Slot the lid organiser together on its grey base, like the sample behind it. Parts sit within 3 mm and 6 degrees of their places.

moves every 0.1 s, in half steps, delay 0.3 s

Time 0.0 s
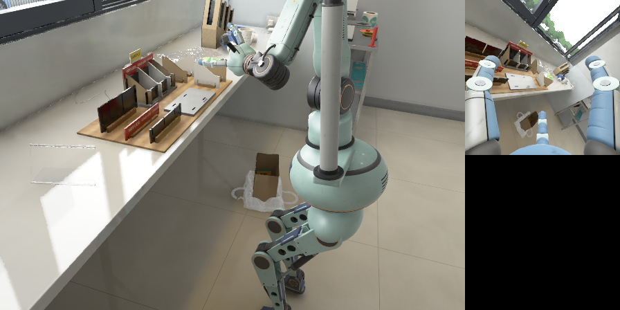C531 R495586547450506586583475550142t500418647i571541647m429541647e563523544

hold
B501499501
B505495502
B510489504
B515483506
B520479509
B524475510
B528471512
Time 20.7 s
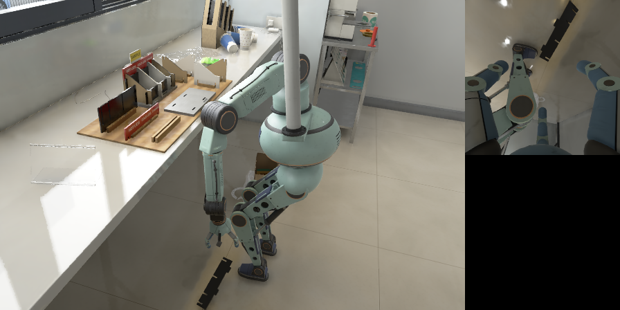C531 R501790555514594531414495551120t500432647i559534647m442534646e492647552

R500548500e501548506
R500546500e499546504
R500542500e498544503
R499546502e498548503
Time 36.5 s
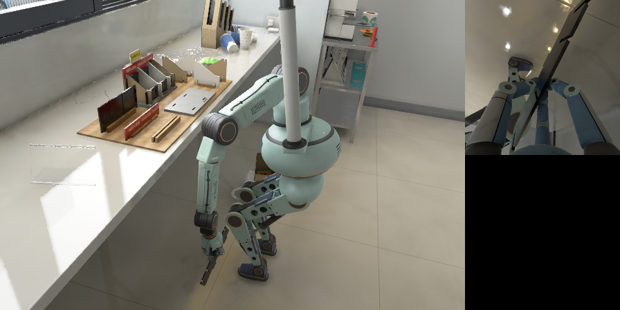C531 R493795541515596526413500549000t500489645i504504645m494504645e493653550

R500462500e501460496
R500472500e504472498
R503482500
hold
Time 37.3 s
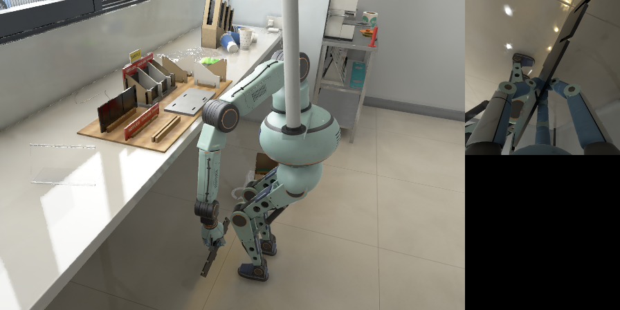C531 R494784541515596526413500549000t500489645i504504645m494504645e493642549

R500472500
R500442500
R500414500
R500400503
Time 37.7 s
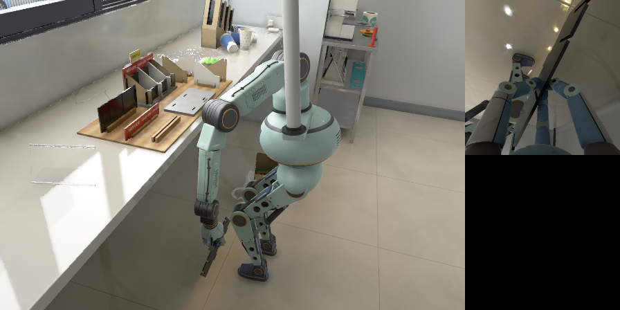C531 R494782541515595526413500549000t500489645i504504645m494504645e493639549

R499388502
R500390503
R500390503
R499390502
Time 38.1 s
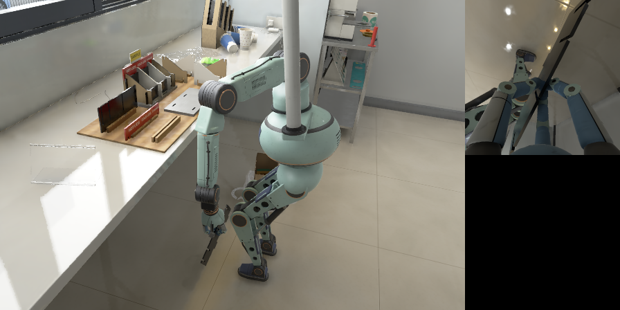C531 R494761541514596525413500549000t500489645i504504645m494504645e490618548

R499390502
R499392502
R496390502500500500500
R496392502497500500500
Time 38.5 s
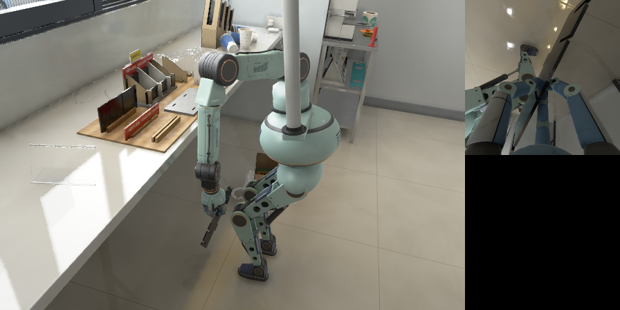C531 R494738542514596525413500549000t500489645i504504645m494504645e491595550

R496390502493498503500
R496390502489496505500
R495388504485494507500
R495390504485494507500
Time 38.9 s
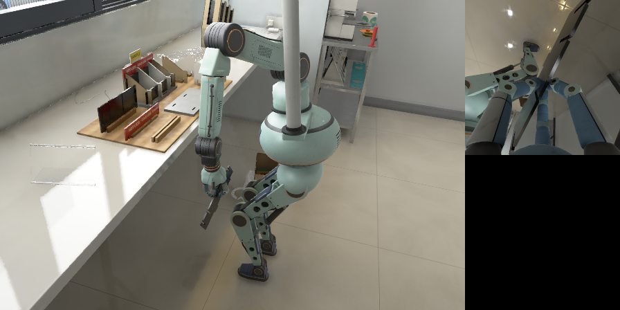C531 R493714542513597522413500549000t500489645i504504645m494504644e495572557

R495390504483494507500
R495392504483494507500
R495390504483494507500
R495390504483494507500
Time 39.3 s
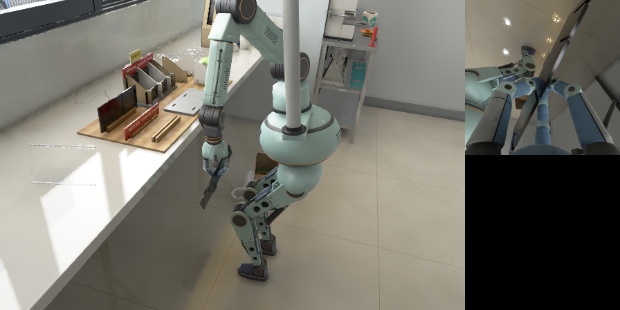C531 R492690543506599510411501545000t500489645i504504645m494504644e504550571

R493392507483494507500
R487392511481494509500
R480392518481494509500
R471400523483496507500
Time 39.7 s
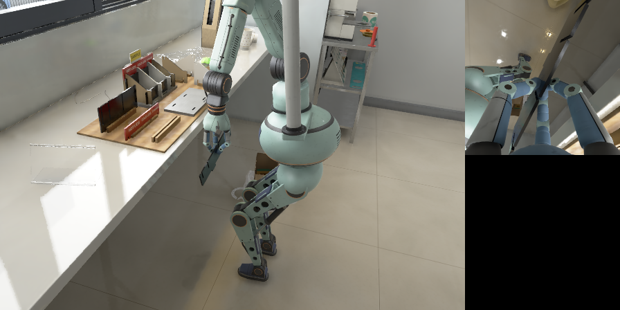C531 R491667543500600497408502540000t500489645i504504645m494504644e518534588

R458408534483494507500
R444422546484494508500
R432444557484494508500
R421464564484492508500
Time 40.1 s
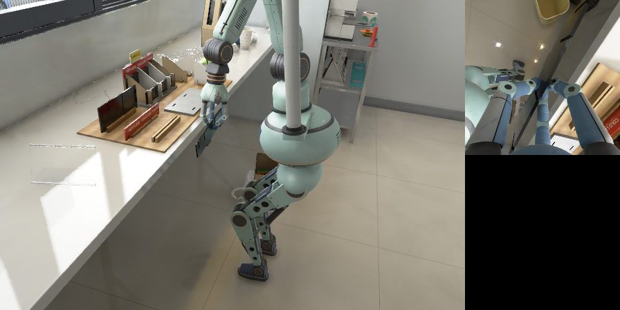C531 R484645548495598482407501536000t500489645i504504645m494504644e532525606

R422482567488484506500
R429496567492472504500
R441502561495454504500
R453504558498438503500
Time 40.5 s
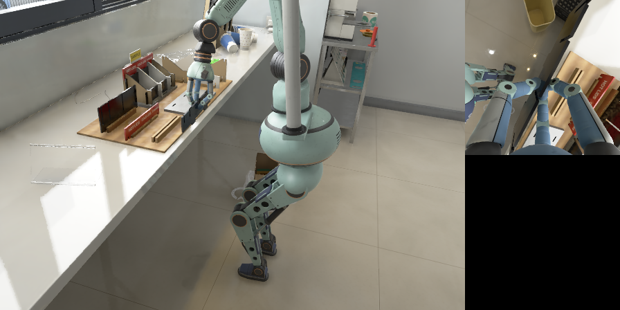C531 R469636561492595470404501529000t500489645i504504645m494504644e535524613

R465504556500428503500
R471506553502424501500
R480506552503422500500
R485506555503420500500
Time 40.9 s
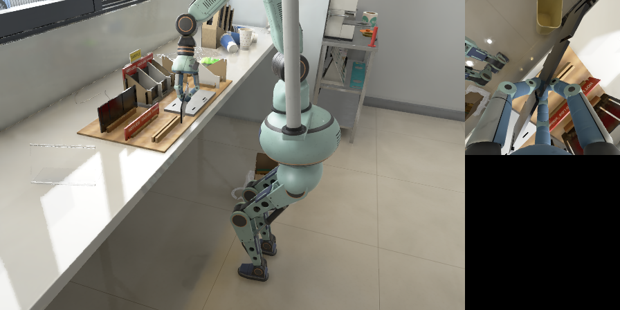C531 R459636573504594465401500487000t500489645i504504645m494504644e525527613

R491506557502420501500
R497506555502422501500
R502506556502420501500
R506506554502422501500
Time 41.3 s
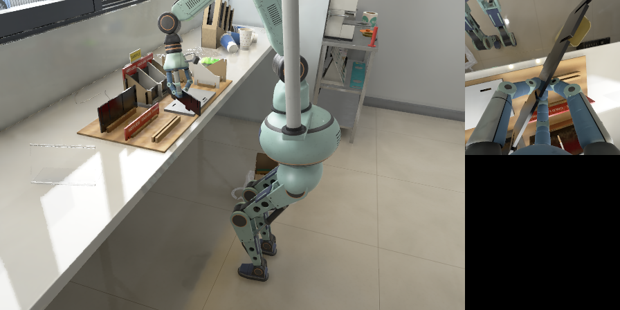C531 R456637585522594473424500435000t500489645i504504645m494504644e514532613

R510506554503422500500
R514506552503422500500
R517506552502420501500
R520506551502420501500
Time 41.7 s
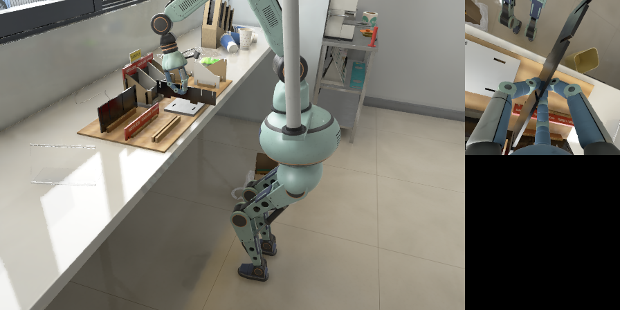C531 R457639598533594490473499404000t500489645i504504645m494504644e510535613

R520506551503424500500
R521506550503424500500
R521506550502422501500
R522508551502422501500
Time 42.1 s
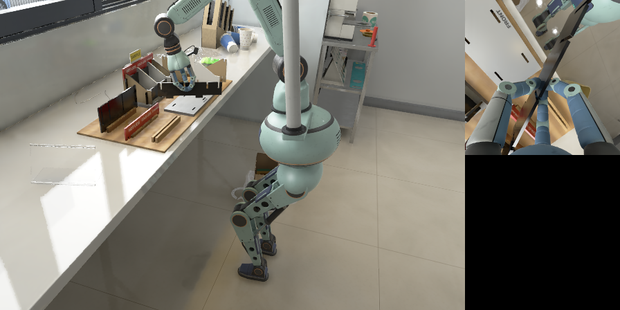C531 R461640610533594510531500405000t500489645i504504645m494504644e512533613

R525510558503420500500
R526514563503424500500
R528522570500438500500
R529528573500454500500
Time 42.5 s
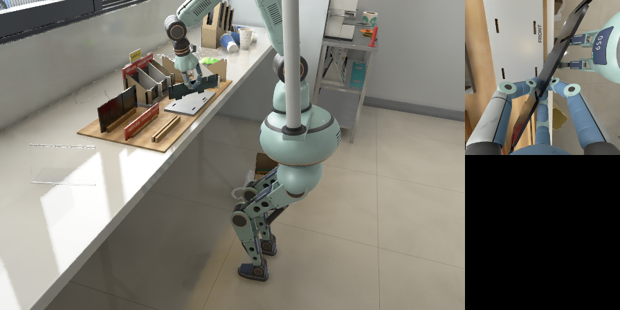C531 R466642622521594527578500438000t500489645i504504645m494504644e520529615

R522534555502476501500
R512534531
R505522514501500498500
hold
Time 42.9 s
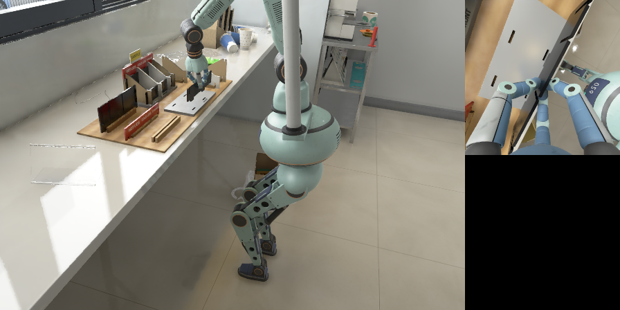C531 R471648636510594532595500468000t500489645i504504645m494504644e525527617

hold
hold
R500502500
R498506499
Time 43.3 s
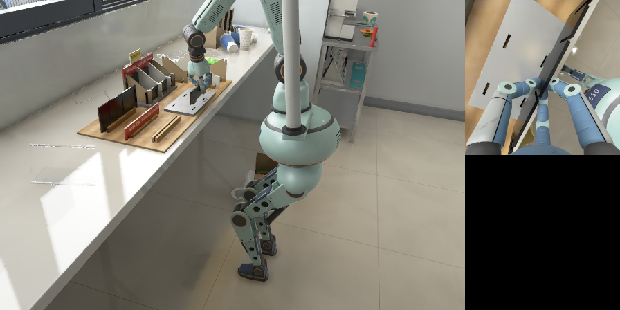C531 R472651638511594533595500469000t500489645i504504645m494504644e523528618

R498510499
R498510499498500499500
R498510499
R498510499
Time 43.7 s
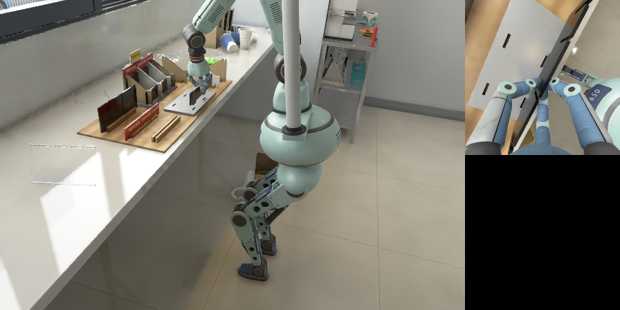C531 R471652638511594533595500468000t500489645i504504645m494504644e522529618

R500512497500502500500
R500510497
R498508499
R500508500
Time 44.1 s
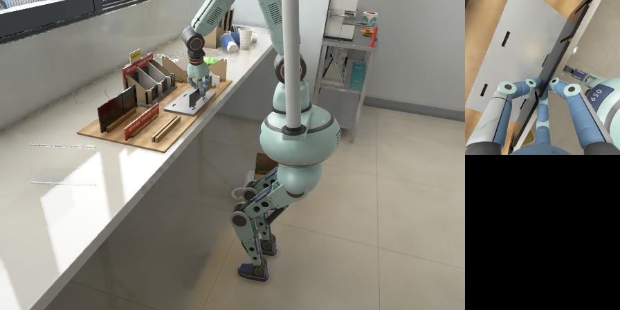C531 R471655638512594532595499468000t500489645i504504645m494504644e520530618

R500508500
R500510500
R500510500
R500510500
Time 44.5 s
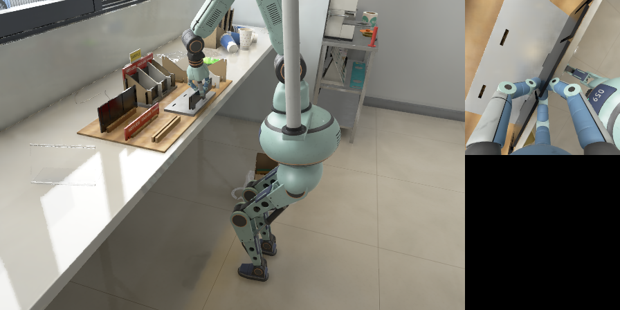C531 R471657638512594532595499468000t500489645i504504645m494504644e518530618

R500512500
R500512500
R500512500
R500508500
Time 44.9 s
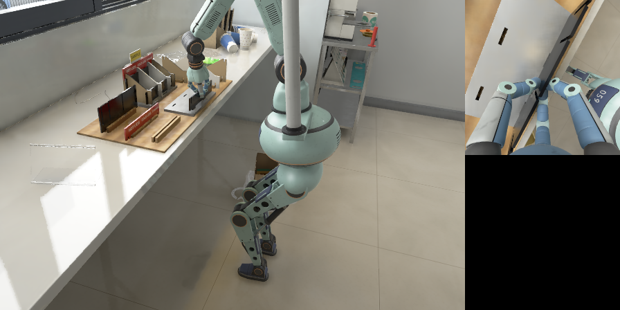C531 R471659638512594532595499468000t500489645i504504645m494504644e516531618

Rm530482471
R500506500498500499500
hold
hold
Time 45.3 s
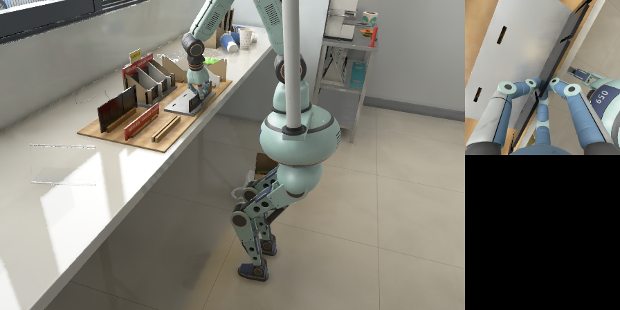C531 R471660638512594532595499467000t500489645i504504644m495504644e515532618

R500504500t500521487i476485479m524485480
Rt500508496i491494494m509494494
Rt500499500i501500500m499500500
Rt500497500i502502500m497501500
Rt500496500i504502500m496502500
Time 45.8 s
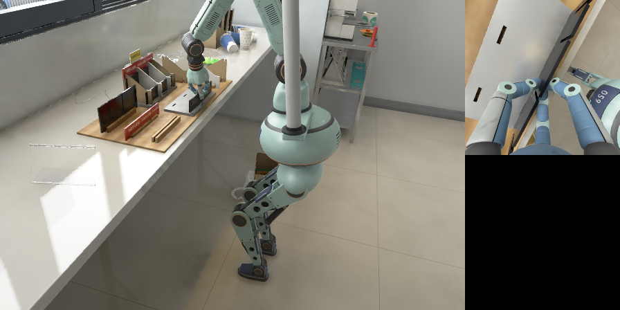C531 R471660638512594531595499467000t500489645i504504645m494504644e515532618

hold
hold
R500472497t500496500i507504500m494503500
R496444492t500491500i512507501m489506501
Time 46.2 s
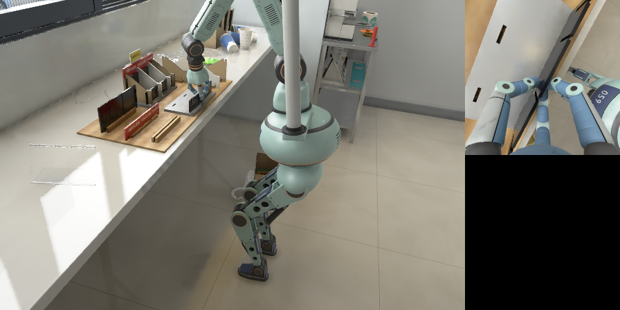C531 R471660637512594531595498467008t500485646i507506645m491506645e515532618

R488424486t500491500i512506501m489506501
R476422478500506500500t500493501i509504502m491504502
R449442465500526500500i505502501
R424468458500550500500
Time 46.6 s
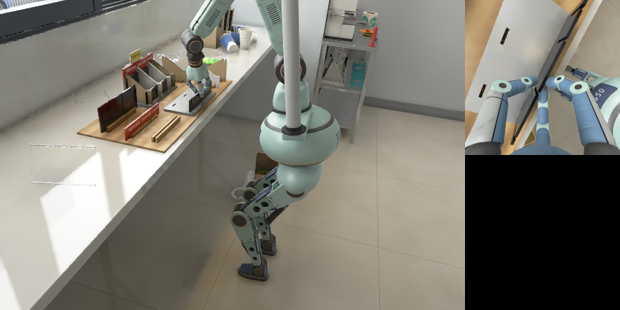C531 R470653636512594531595499467023t500479646i516510645m484510645e522529617

R420484457500572500500
R428488463500584500500
R436490469500590500500
R441492469498590499500
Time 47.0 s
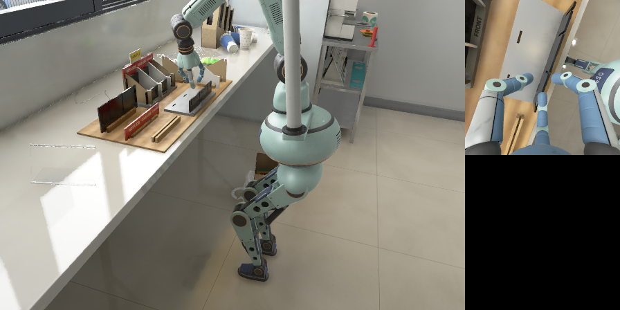C531 R459641629519594527583499444036t500474647i522513647m478513647e514532616

R442492471497588500500
R442492471499590502500
R442492471500590500500
R442492471500590500500
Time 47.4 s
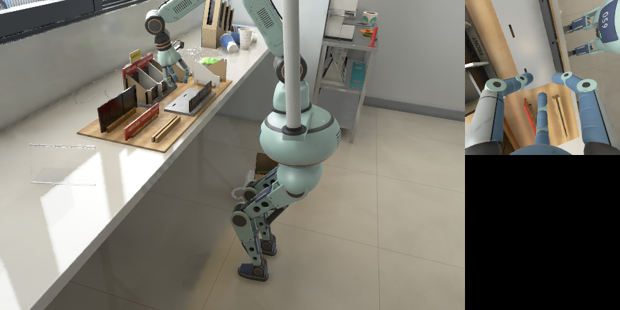C531 R445639621533594510531499405036t500474647i523513647m478513647e500541617

R445492470499588502500
R446492468499588502500
R445492470499588502500
R445492470497588500500
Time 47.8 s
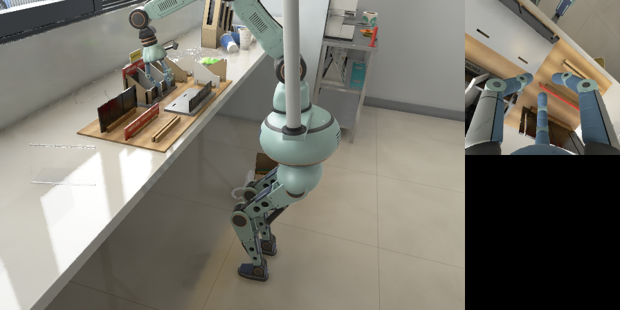C531 R432637613532594488464500407036t500474647i523513647m478513647e493548619

R446492468497590500500
R446492466500590500500
R443492463500590500500
R441492462499586502500
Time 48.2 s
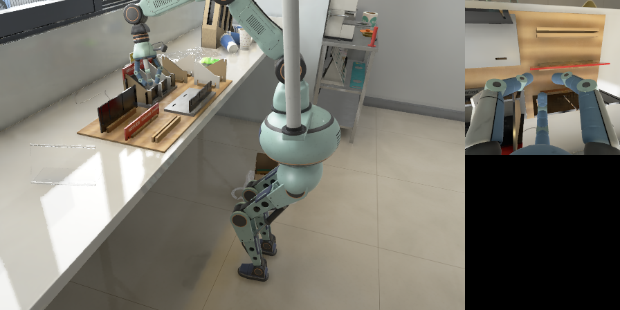C531 R420635606518594471415500448036t500474647i523513647m478513647e491549620

R436494459499574502500
R431496455499558502500
R443502463499532502500
R458506472499514502500
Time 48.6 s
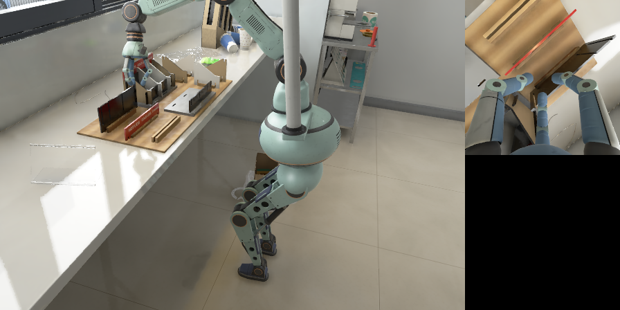C531 R407634598497594466401500510036t500474647i523513647m478513647e491550617

R478506486
hold
hold
hold
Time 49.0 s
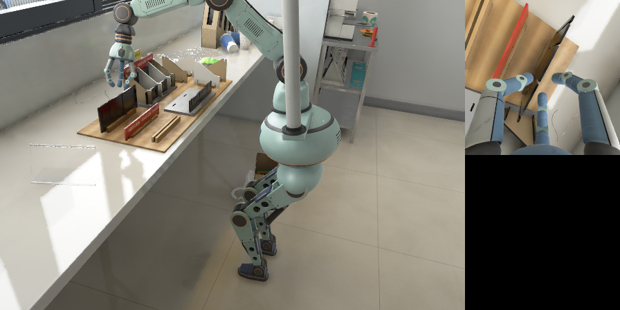C531 R395634591490594468405501531036t500474647i523513647m478513647e486555614

R501518498t500506500i496497500m505498500
R501538498500498500500
R501546498501498498500t500506500i496497500m505497500
R501544498t500506500i495498500m505497500
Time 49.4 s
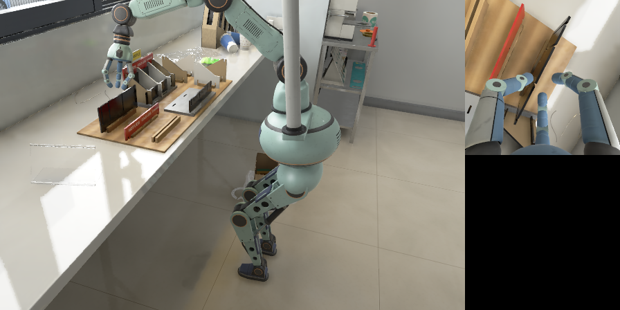C531 R395635591489594468405500531036t500474647i523513647m478513647e486555614

R501538498t500506500i495498500m504497500
R500528500t500506500i495498500m505497500
R500514500t500506500i495497500m505497500
Rt500506500i496497500m505497500
